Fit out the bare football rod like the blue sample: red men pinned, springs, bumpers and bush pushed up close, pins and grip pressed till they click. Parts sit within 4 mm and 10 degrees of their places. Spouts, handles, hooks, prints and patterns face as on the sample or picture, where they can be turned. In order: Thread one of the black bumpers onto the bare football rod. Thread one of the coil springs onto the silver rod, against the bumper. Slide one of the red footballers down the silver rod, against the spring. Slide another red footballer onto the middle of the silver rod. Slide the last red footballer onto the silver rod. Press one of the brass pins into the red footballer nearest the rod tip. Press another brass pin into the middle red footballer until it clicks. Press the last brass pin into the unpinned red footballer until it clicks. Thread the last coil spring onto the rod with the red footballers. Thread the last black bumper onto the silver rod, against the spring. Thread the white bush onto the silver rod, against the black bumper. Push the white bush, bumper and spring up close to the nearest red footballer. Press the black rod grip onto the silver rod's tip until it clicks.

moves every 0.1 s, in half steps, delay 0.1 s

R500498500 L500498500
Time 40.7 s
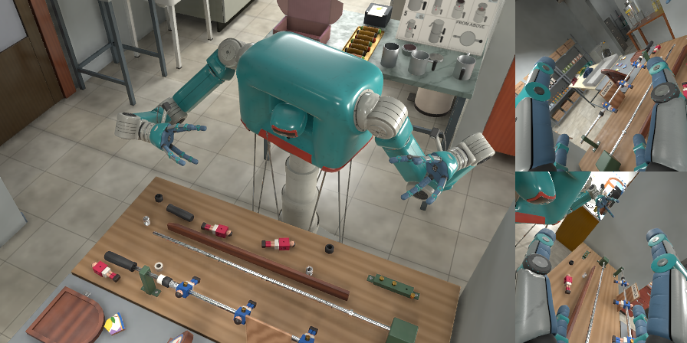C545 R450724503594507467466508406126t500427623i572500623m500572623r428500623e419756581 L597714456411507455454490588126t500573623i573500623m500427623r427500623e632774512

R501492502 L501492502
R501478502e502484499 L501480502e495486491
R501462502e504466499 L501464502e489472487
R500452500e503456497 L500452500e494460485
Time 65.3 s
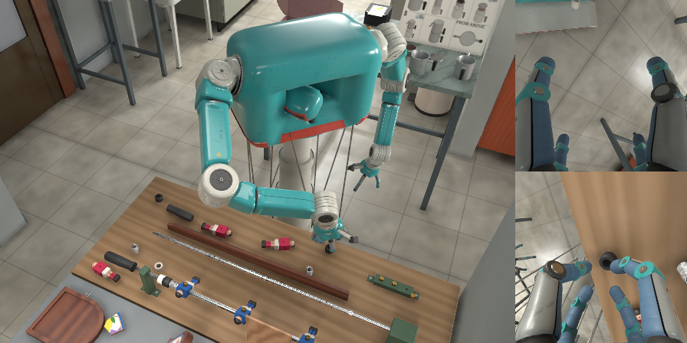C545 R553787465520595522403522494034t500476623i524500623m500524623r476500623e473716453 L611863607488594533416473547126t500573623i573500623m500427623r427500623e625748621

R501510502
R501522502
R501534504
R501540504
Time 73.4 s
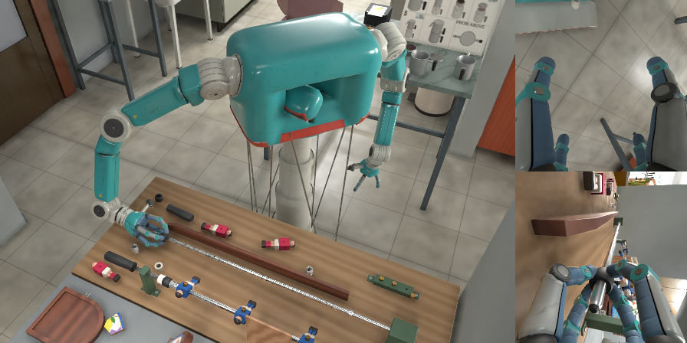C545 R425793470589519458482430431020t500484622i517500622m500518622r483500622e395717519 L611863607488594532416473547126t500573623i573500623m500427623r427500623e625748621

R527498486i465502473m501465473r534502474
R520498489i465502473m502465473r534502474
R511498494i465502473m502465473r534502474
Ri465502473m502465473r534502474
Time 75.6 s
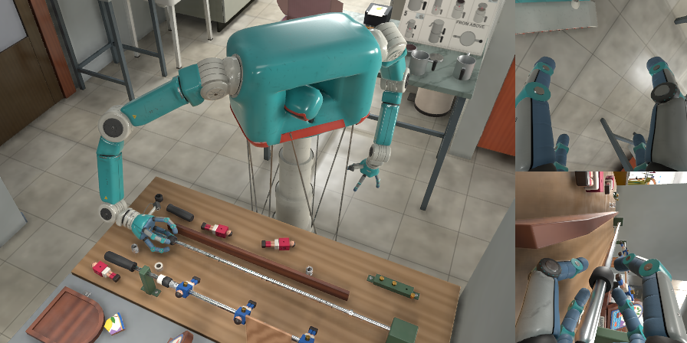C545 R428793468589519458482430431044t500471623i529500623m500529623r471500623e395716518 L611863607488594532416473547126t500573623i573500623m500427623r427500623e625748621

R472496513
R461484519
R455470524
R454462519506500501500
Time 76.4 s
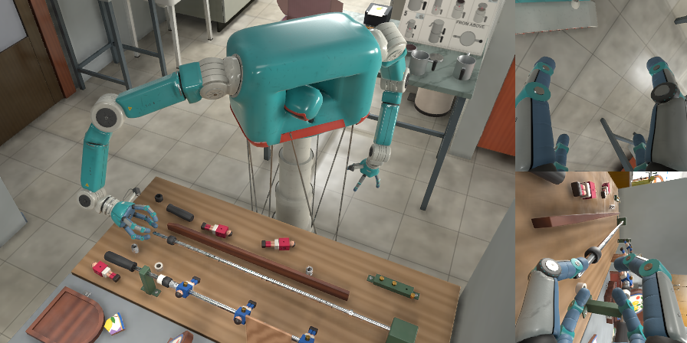C545 R412784473588532466487447416044t500471623i529500623m500529623r471500623e391704516 L611863607488594532416473547126t500573623i573500623m500427623r427500623e625748621

R471496480570498513500
R469496481571500515500
R468498480569500519500
R470498478570502520500
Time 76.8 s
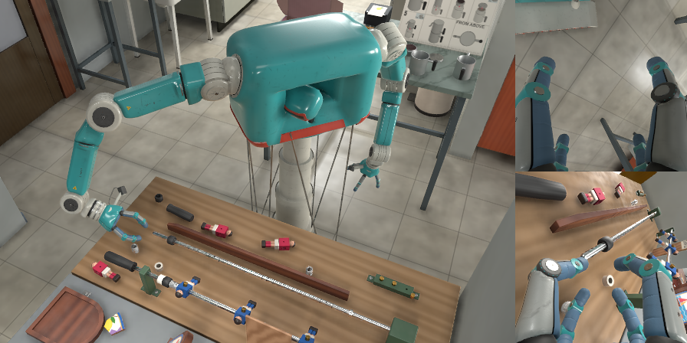C545 R405784468582556493490502401044t500471623i529500623m500529623r471500623e393698506 L611863607488594532416473547126t500573623i573500623m500427623r427500623e625748621

R472498479570504523500
R474498480564506522500
R475498482557506523500
R483498488544504519500
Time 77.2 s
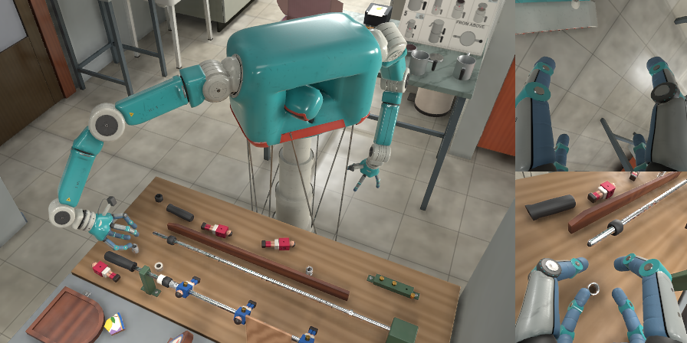C545 R399785465573566516483541410044t500471623i529500623m500529623r471500623e397701496 L611863607488594532416473547126t500573623i573500623m500427623r427500623e625748621

R489498493527502511500
R495500497514502504500
hold
hold
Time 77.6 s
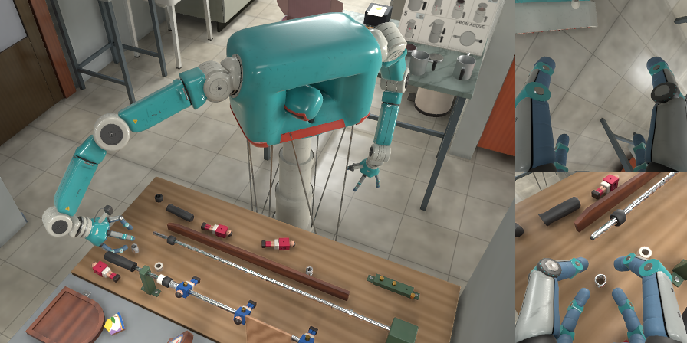C545 R398785464570567524479551417044t500471623i529500623m500529623r471500623e399704493 L611863607488594532416473547126t500573623i573500623m500427623r427500623e625748621

hold
R506508501
R511520504
R515532506
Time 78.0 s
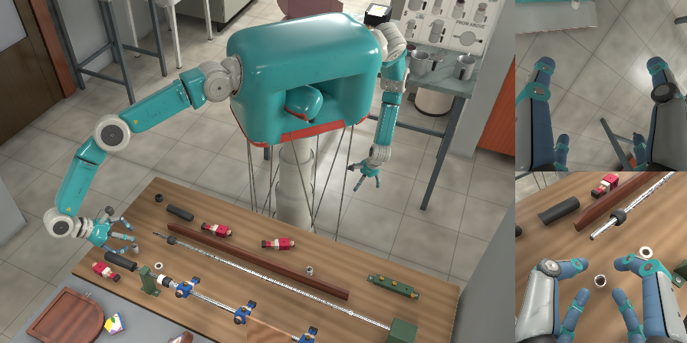C545 R399787464570567524479551416044t500471623i529500623m500529623r471500623e399705493 L611863607488594533416473547126t500573623i573500623m500427623r427500623e625748621

R516538507
R515536506
R512528506
R510518502
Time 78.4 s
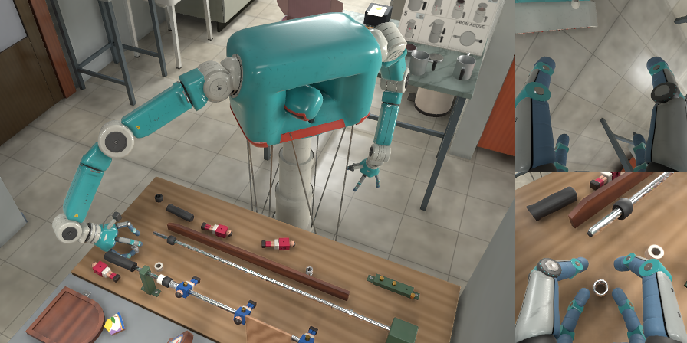C545 R402795466570567524480551416044t500471623i529500623m500529623r471500623e401711493 L611863607488594533416473547126t500573623i573500623m500427623r427500623e625748621

R504510502
R501504502
hold
hold
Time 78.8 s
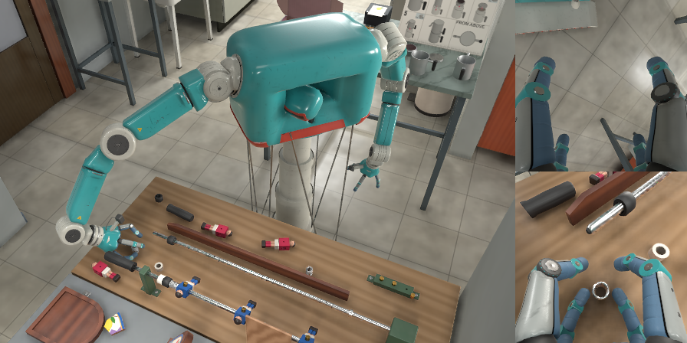C545 R403797466570567524479551416044t500471623i529500623m500529623r471500623e402712493 L611863607488594533416473547126t500573623i573500623m500427623r427500623e625748621

hold
Rm500492501r508500501
hold
Rm500491500r508500500
Rm500494499r507500499
Rm500494499r507500499
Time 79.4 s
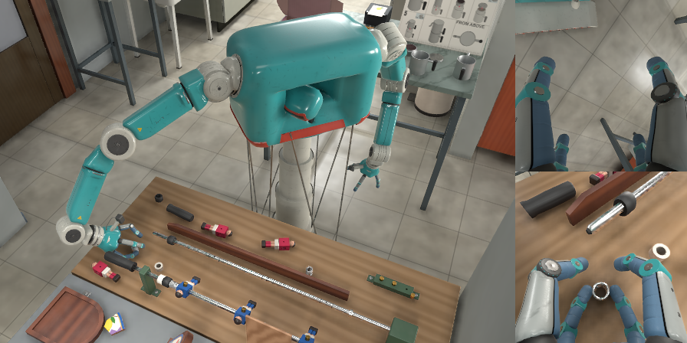C545 R403797466570567524479551416037t500471623i529500623m500522624r477500624e402712493 L611863607488594533416473547126t500573623i573500623m500427623r427500623e625748621

Rm500492498r510500498
Rm500489497r511500498
Rm500487496r512500497
Rm500486495r514500495
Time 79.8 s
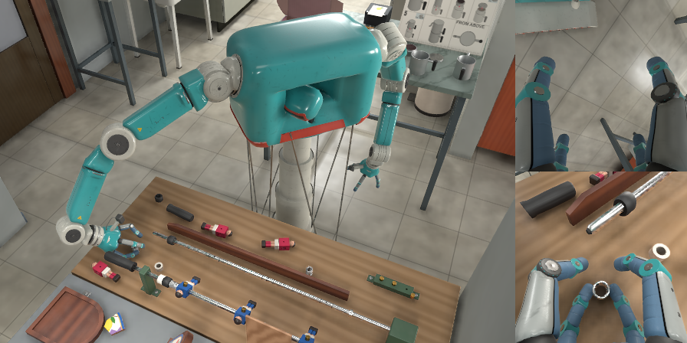C545 R403797466570567524479551416036t500471623i529500623m500520624r479500625e402712493 L611863607488594533416473547126t500573623i573500623m500427623r427500623e625748621

Rm500485494r514500494
hold
hold
R496482498
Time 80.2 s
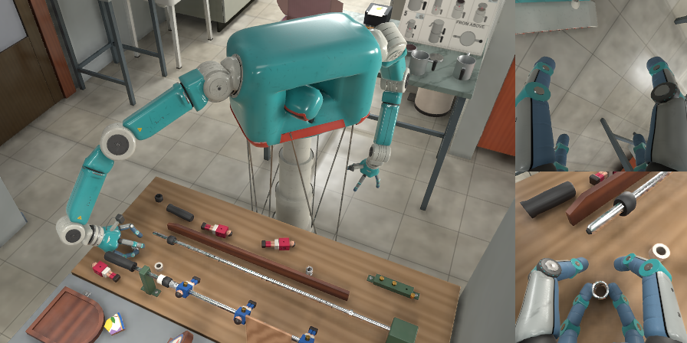C545 R403797466570567524479551416035t500471623i529500623m500519624r480500625e402712493 L611863607488594533416473547126t500573623i573500623m500427623r427500623e625748621

R492466496496498501500
R491466502480486498500
R495474509461474493500
R497482513447466492500
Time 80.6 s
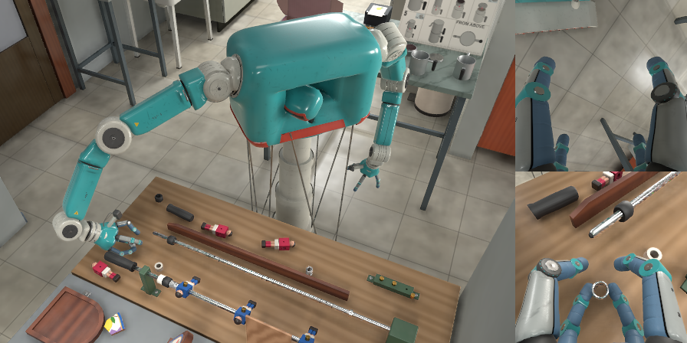C545 R401791466569569520489538408035t500471623i529500623m500519624r480500625e398703495 L611863607488594533416473547126t500573623i573500623m500427623r427500623e625748621

R500490516440460492500
R501492517437456492500
R501492517437456495500
R501494517436456498500
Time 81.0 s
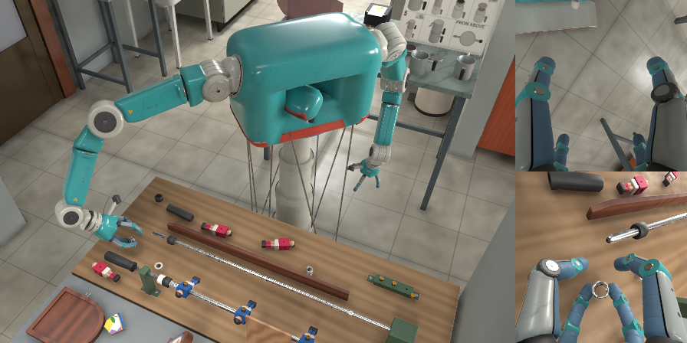C545 R401789469568573511517498402035t500471623i529500623m500519624r480500625e394695502 L611863607488594533416473547126t500573623i573500623m500427623r427500623e625748621

R501494517436454500500
R501492517437452502500
R502492519437452502500
R502494519437454505500
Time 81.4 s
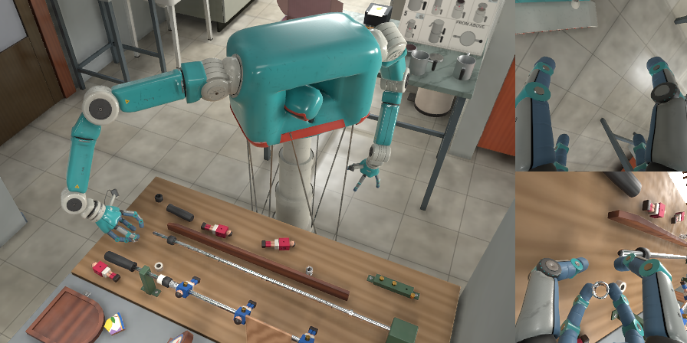C545 R401788472566575498549456425035t500471623i529500623m500519624r480500625e392688506 L611863607488594533416473547126t500573623i573500623m500427623r427500623e625748621

R501494517437454508500
R501494517439452511500
R501494517439452513500
R501494517437452515500e499480508
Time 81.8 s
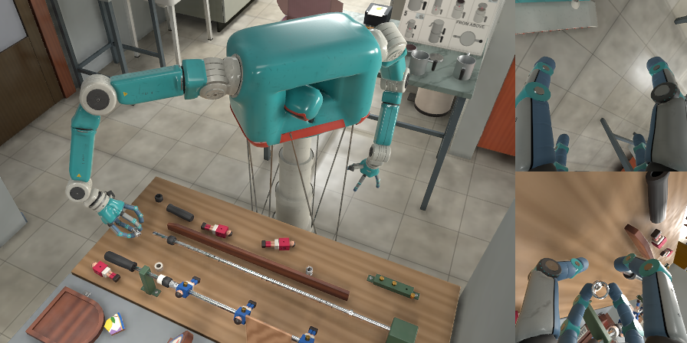C545 R402788476563576486572436473035t500471623i529500623m500519624r480500625e391683510 L611863607488594533416473547126t500573623i573500623m500427623r427500623e625748621

R501494517440452515500e499484511
R503494516444456517500
R503494516451462516500
R502496512464472513500
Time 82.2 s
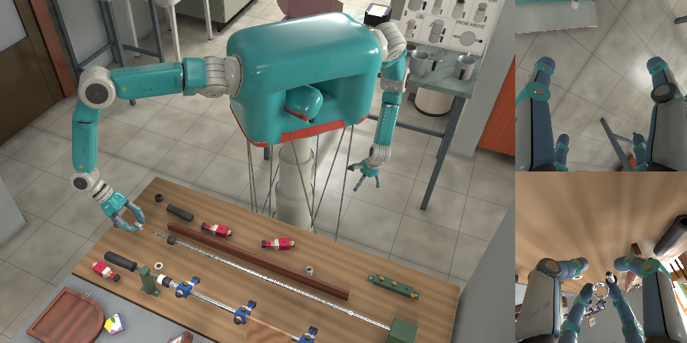C545 R402787479561575474579445526035t500471623i529500623m500519624r480500625e390679513 L611863607488594533416473547126t500573623i573500623m500427623r427500623e625748621

R501496504478482508500
R501498502490490503500
hold
hold
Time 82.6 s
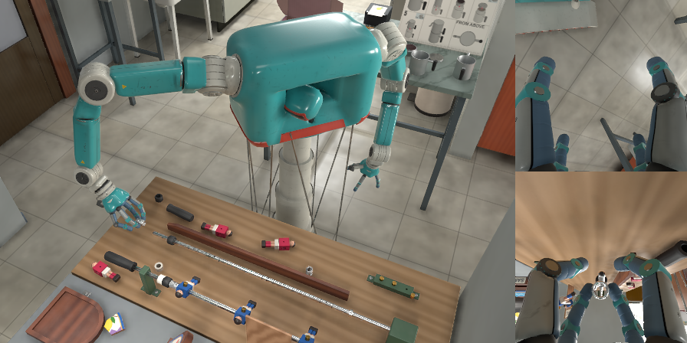C545 R402787480560574470578454543035t500471623i529500623m500519624r480500625e390679514 L611863607488594532416473547126t500573623i573500623m500427623r427500623e625748621

hold
R503506497
R507518497
R516528495499502498500
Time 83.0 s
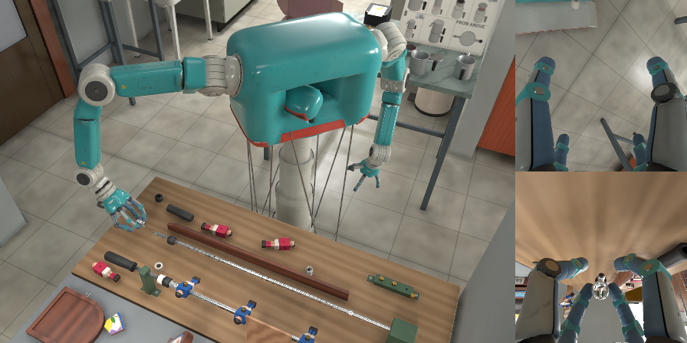C545 R403789480560574470578454543035t500471623i529500623m500519624r480500625e390681515 L611863607488594532416473547126t500573623i573500623m500427623r427500623e625748621

R522534492
R524526491
R524512488502500499500
R524502488
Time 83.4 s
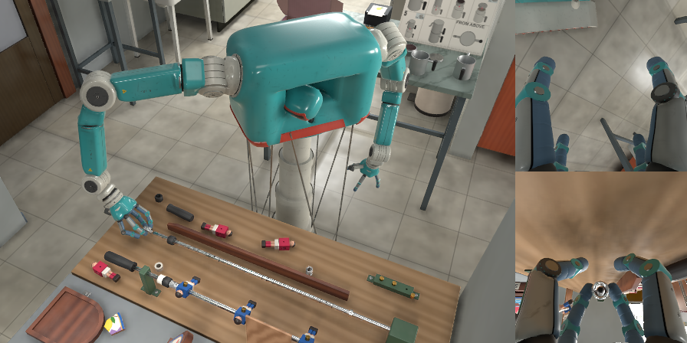C545 R409794478561573470578453542035t500471623i529500623m500519624r480500625e389687517 L611863607488594532416473547126t500573623i573500623m500427623r427500623e625748621

R524498488
R528498487
R530498486
R526498487
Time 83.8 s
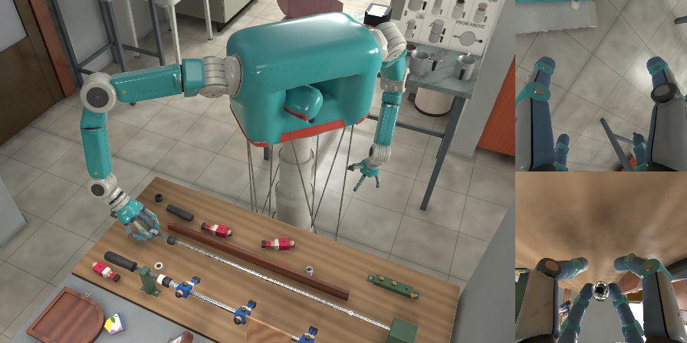C545 R415794475561574470578453542035t500471623i529500623m500519624r480500625e389687515 L611863607488594533416473547126t500573623i573500623m500427623r427500623e625748621

R521498491
hold
hold
R500498500
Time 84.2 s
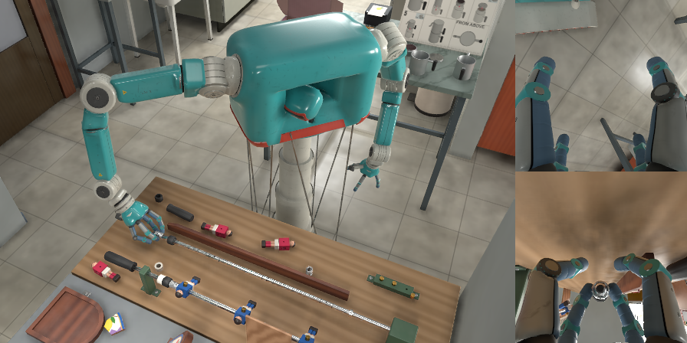C545 R417794474561573470578453542035t500471623i529500623m500519624r480500625e389687515 L611863607488594532416473547126t500573623i573500623m500427623r427500623e625748621

hold
Rm500499499r502500499
Rr501500500
Rt500499500i501500500m500501500r499500500
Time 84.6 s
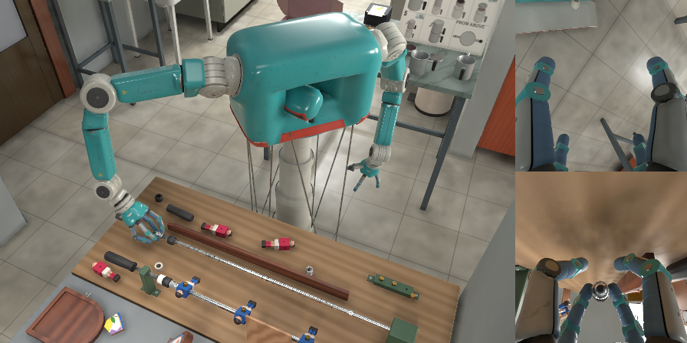C545 R417794474561574470578453542036t500471623i529500623m500521624r478500625e390687515 L611863607488594532416473547126t500573623i573500623m500427623r427500623e625748621

Rt500497500i503500500m500501500r499500500
Rt500496500i504500500m500502500r498500499
Rt500495500i505500500m500503500r497500499
Rt500490500i511500500m500519498r482500497
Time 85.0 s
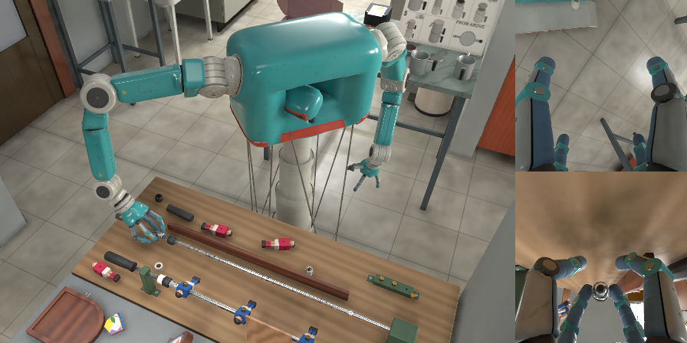C545 R417794474561574470578453542042t500467623i533500623m500523625r476500625e390687515 L611863607488594532416473547126t500573623i573500623m500427623r427500623e625748621

Rt500493500i508500500r482500498
Rt500497500i504500500m500514498r487500498
Rm500505499r495500499
Ri499500500
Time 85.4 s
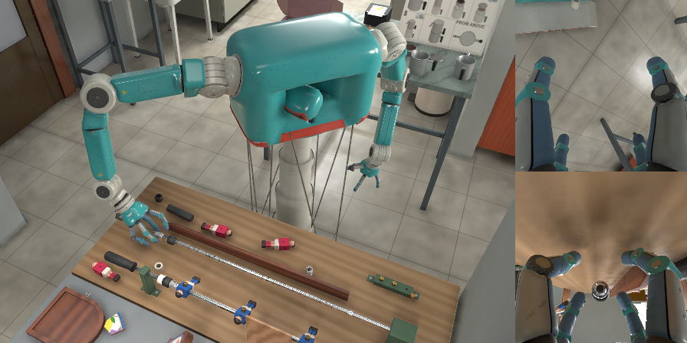C545 R417794474561573470578453542064t500462623i539500623m500539623r461500623e389687515 L611863607488594532416473547126t500573623i573500623m500427623r427500623e625748621

Rr501500500
R500496500
R500482500
R497464497
R483442488501502507500
R465426479505504516500
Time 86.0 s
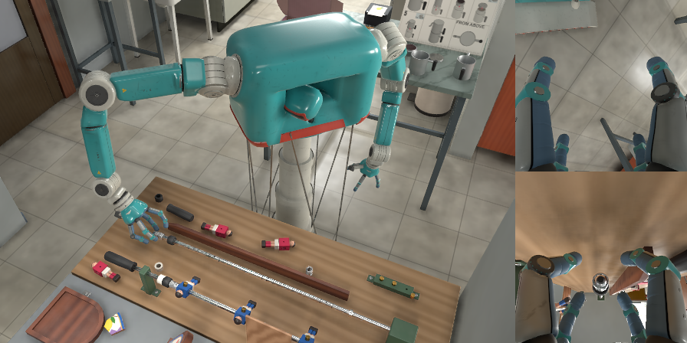C545 R415787473559575470579455541063t500462623i539500623m500539623r462500623e391679512 L611863607488594532416473547126t500573623i573500623m500427623r427500623e625748621

R447428466507506525500
R431438453508508532500
R415454445510508538500e547444441
R408470443513510541500e530466470
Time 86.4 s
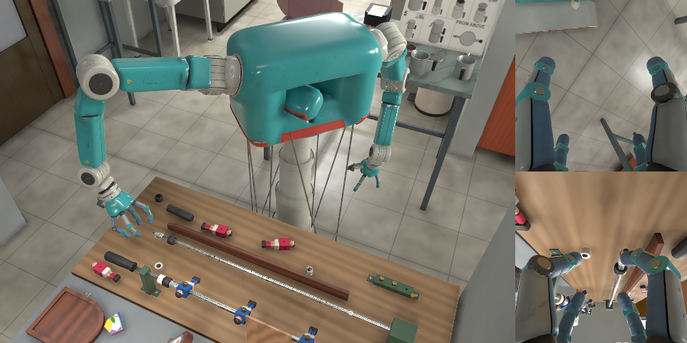C545 R400775464538588473590472534063t500462623i539500623m500539623r462500623e401661496 L611863607488594533416473547126t500573623i573500623m500427623r427500623e625748621

R408482443511512542500e513488487
R416492450509510539500e502504493
R447504466505506525500e493516501
R477514485502504512500e486522509
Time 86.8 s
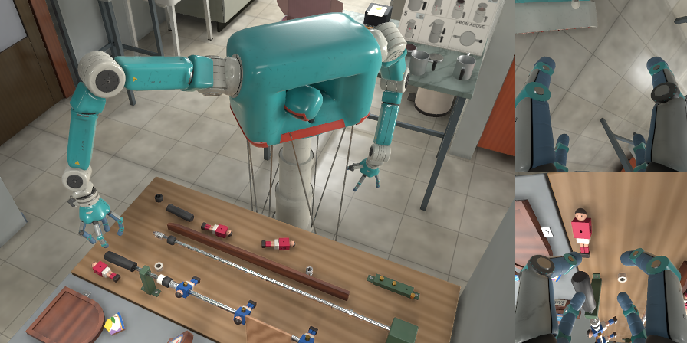C545 R384773454513596477596494527063t500462623i539500623m500539623r462500623e402661495 L611863607488594533416473547126t500573623i573500623m500427623r427500623e625748621

R495522497503502503500e478528523
R496520498501500502500e466534540
R485510497499502506500e468530546
R484508493499502506500e475528539
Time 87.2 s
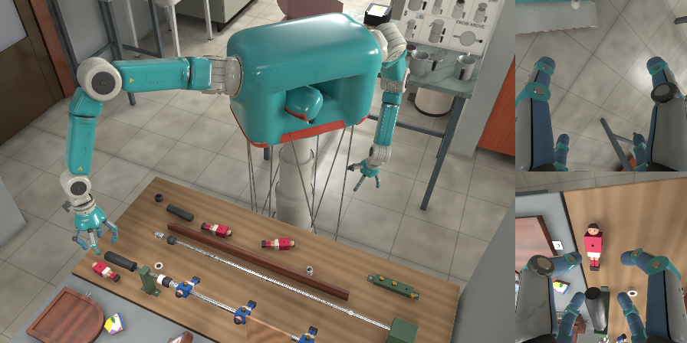C545 R381777452509597477597497525063t500462623i539500623m500539623r462500623e397667502 L611863607488594533416473547126t500573623i573500623m500427623r427500623e625748621

R489516496501502504500
R497522493501500504500
R493522495501500504500
R492528496501502504500
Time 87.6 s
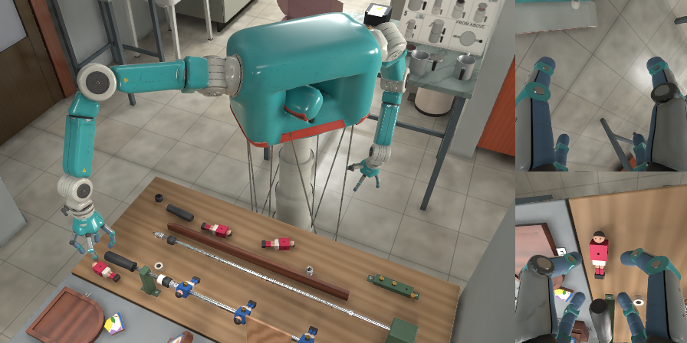C545 R378782450505597478597500524063t500462623i539500623m500539623r462500623e393674506 L611863607488594532416473547126t500573623i573500623m500427623r427500623e625748621

R492534496501502504500
R496522498
hold
hold
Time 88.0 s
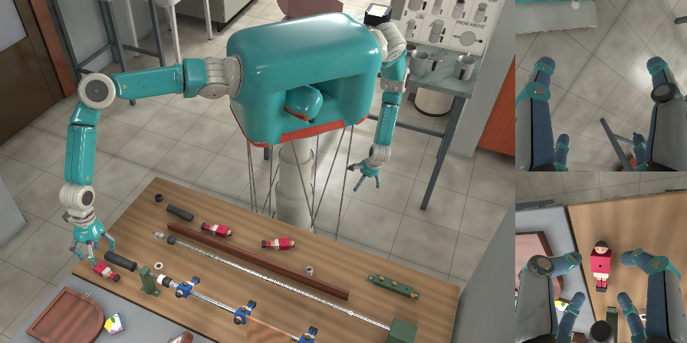C545 R377787450503597478597502523063t500462623i539500623m500539623r462500623e392680507 L611863607488594532416473547126t500573623i573500623m500427623r427500623e625748621

hold
R502508496
R507520489
R511532486
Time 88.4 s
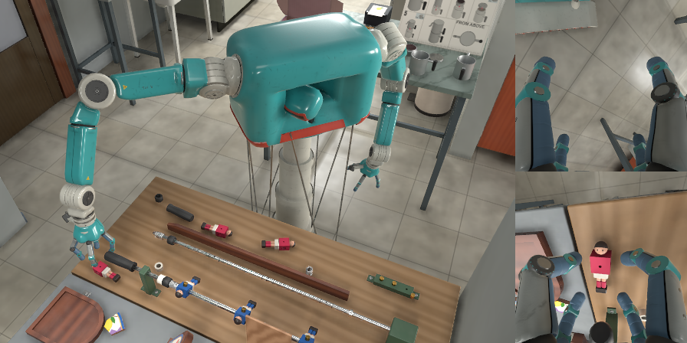C545 R378789449503597478597502523063t500462623i539500623m500539623r462500623e392683507 L611863607488594532416473547126t500573623i573500623m500427623r427500623e625748621

R513538484
R510536487
R505530491
R503520495
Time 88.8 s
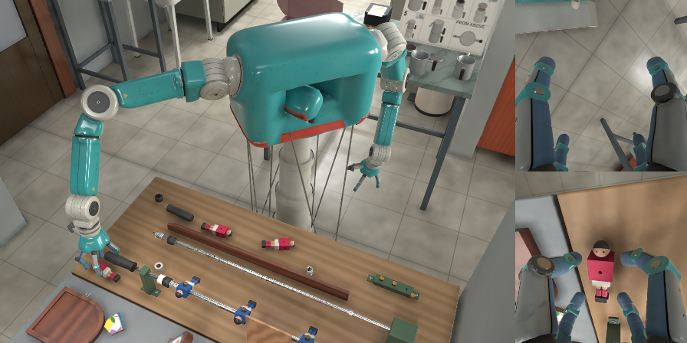C545 R380796446503597478597502523063t500462623i539500623m500539623r462500623e392692506 L611863607488594532416473547126t500573623i573500623m500427623r427500623e625748621

R502512499
R499504498
hold
hold
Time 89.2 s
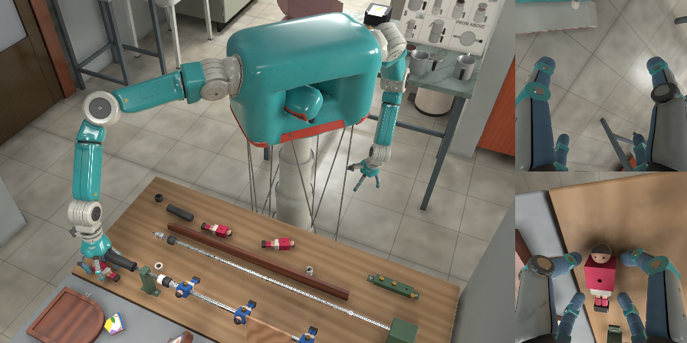C545 R380799446503597478597502523063t500462623i539500623m500539623r462500623e392694506 L611863607488594532416473547126t500573623i573500623m500427623r427500623e625748621

hold
Rt500505500i495500500m500495500r505500500
hold
hold
Rt500505500i496500500m500496500r504500500
